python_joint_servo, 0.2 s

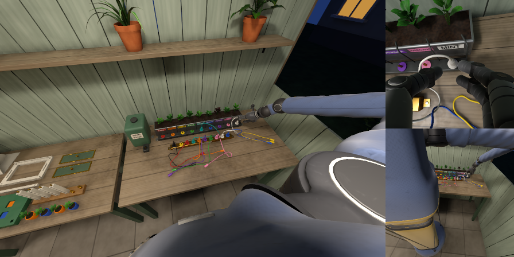R joints 79 88 -114 99 -20 -10 -157, 676 -737 965, 58 1 -81, -25 -95 -19, 26, tips 0 -25 176, 15 24 178, -15 23 178. Torso joints 923. Base. Camera 127 -43 1736, 61 -26 -75, -40 -92 -1
arm.servo_j([1.386, 1.538, -1.991, 1.736, -0.349, -0.176, -2.749])
arm.gripper.move(0.026)
arm.move_thumb(0.000, -0.025, 0.176)
arm.move_index(0.015, 0.024, 0.178)
arm.move_middle(-0.015, 0.023, 0.178)
torso.move(0.923)
base.move(0.000, 0.000, 0.000)

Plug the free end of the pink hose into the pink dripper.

arm.servo_j([1.415, 1.605, -1.935, 1.803, -0.456, -0.155, -2.703])
arm.move_thumb(0.000, -0.025, 0.177)
arm.move_middle(-0.015, 0.024, 0.178)
